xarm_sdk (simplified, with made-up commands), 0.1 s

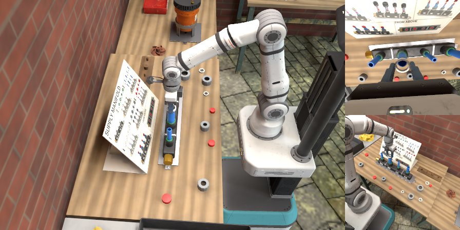R 492 19 187, 0 0 -100, -5 -100 0, 42. Base. Camera 476 941 1276, 1 -63 -78, -100 -2 1
arm.set_servo_cartesian([491.9, 18.6, 187.0, 179.8, -0.2, -2.6])
arm.set_gripper_position(321)
base.move(0.0, 0.0, 0.0)

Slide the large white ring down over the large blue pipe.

arm.set_servo_cartesian([491.9, 18.5, 183.8, 179.8, -0.2, -2.6])
arm.set_gripper_position(287)
base.move(0.2, 0.0, 0.0)
